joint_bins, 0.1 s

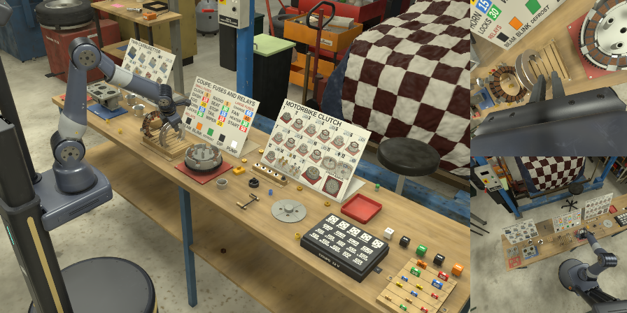R joints 20 25 99 31 43 -27, 511 -77 156, 38 24 -89, -16 -94 -31, 15. Torso joints 528. Base. Camera -509 -1438 1099, 60 59 -55, 70 -72 0

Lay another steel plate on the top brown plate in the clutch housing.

117 128 122 107 133 146 34 128 128 128 128
